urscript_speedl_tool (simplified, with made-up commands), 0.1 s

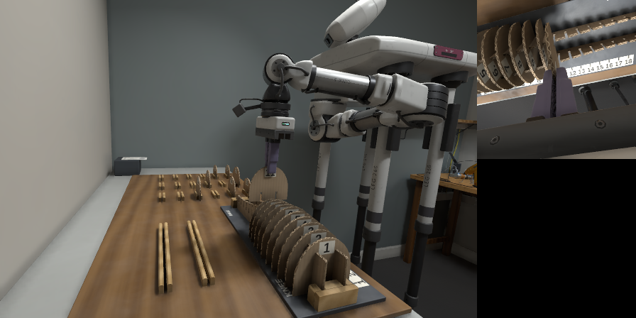R 82 107 568, -1 100 0, -31 0 95, 3. Base. Camera 286, 1 16 99, 100 -5 0

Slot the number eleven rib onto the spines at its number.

speedl(in_tool([0.001, 0.000, 0.039, -0.08, -0.04, 0.00]), a=5)
rq_move(255)
set_base([0.000, 0.000, 0.00])
